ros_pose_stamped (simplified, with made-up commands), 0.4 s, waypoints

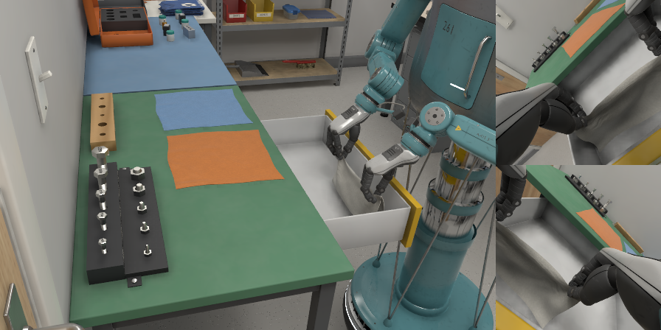R 324 -97 793, -1 0 -100, 100 -1 -1, 0, tips 15 36 124, 21 48 125, 4 46 125. L 320 93 793, 0 0 -100, -100 0 0, 0, tips 16 -45 124, 21 -58 125, 4 -56 125. Base. Camera 868 876 1430, -24 -81 -53, -96 26 4
right_pose: {position: {x: 0.3239, y: -0.0974, z: 0.7929}, orientation: {x: -0.709, y: -0.705, z: 0.002, w: 0.002}}
right_gripper: {position: 0.0000}
right_thumb: {thumb_x: 0.0148, thumb_y: 0.0360, thumb_z: 0.1243}
right_index: {index_x: 0.0206, index_y: 0.0478, index_z: 0.1248}
right_middle: {middle_x: 0.0044, middle_y: 0.0456, middle_z: 0.1249}
left_pose: {position: {x: 0.3199, y: 0.0926, z: 0.7930}, orientation: {x: -0.708, y: 0.706, z: 0.001, w: 0.001}}
left_gripper: {position: 0.0000}
left_thumb: {thumb_x: 0.0158, thumb_y: -0.0445, thumb_z: 0.1239}
left_index: {index_x: 0.0213, index_y: -0.0578, index_z: 0.1249}
left_middle: {middle_x: 0.0043, middle_y: -0.0558, middle_z: 0.1250}
base: {forward: 0.0000, left: 0.0000, turn_left: 0.000}

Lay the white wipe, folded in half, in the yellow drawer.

right_pose: {position: {x: 0.3316, y: -0.0974, z: 0.7854}, orientation: {x: -0.709, y: -0.705, z: 0.001, w: 0.002}}
right_thumb: {thumb_x: 0.0168, thumb_y: 0.0518, thumb_z: 0.1182}
right_index: {index_x: 0.0195, index_y: 0.0363, index_z: 0.1197}
right_middle: {middle_x: 0.0049, middle_y: 0.0408, middle_z: 0.1218}
left_pose: {position: {x: 0.3271, y: 0.0930, z: 0.7847}, orientation: {x: -0.708, y: 0.706, z: 0.001, w: 0.001}}
left_thumb: {thumb_x: 0.0164, thumb_y: -0.0591, thumb_z: 0.1181}
left_index: {index_x: 0.0206, index_y: -0.0490, index_z: 0.1218}
left_middle: {middle_x: 0.0047, middle_y: -0.0526, middle_z: 0.1237}
